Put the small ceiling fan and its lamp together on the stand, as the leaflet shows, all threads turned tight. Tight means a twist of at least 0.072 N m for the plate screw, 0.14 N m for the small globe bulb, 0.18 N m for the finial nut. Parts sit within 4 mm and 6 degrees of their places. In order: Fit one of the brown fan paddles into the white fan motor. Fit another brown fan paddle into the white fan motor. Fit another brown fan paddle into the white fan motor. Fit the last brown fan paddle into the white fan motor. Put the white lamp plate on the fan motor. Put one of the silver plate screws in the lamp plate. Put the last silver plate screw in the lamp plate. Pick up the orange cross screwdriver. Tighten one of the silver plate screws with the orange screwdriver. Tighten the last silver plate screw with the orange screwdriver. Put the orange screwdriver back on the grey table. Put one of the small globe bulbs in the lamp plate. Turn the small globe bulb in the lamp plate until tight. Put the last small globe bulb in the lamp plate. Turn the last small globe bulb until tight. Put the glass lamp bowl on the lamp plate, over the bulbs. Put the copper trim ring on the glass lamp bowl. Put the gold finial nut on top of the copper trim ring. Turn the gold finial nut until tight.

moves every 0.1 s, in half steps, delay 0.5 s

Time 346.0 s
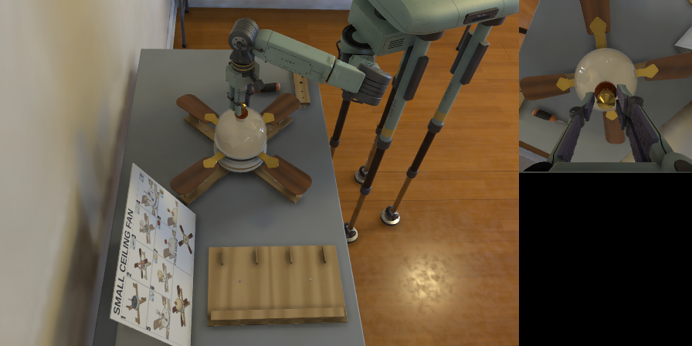C552 R496755510500600500426500433034e582718495

R501500503500618500500e494516495
R501500503501620498500e498504499
R502500501501620498500e502498501
R502500501501618498500e504494502
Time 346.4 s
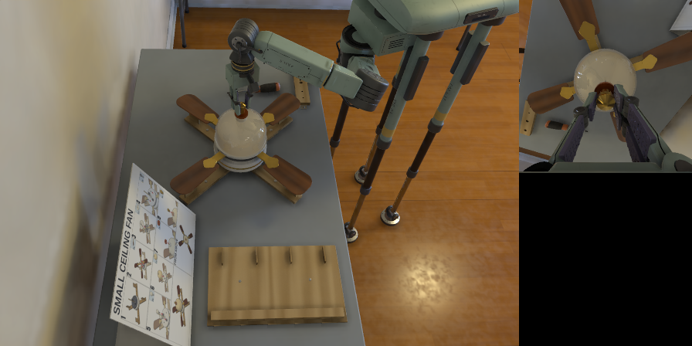C552 R496755510500600500403500474026e579725492

R504500502501616498500e502498501
R504500502501616498500e500500500
R504500502499616497500e498502499
R504500502499616497500e502498501
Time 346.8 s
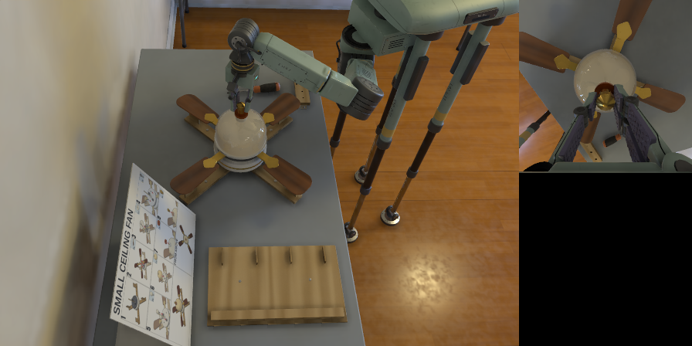C552 R496755510500600499411500546026e578727491

R504500502499616497500e498502499
R504500500499616497500e500500500
R504500500501618498500e500502500
R503500499500620500500e505494503
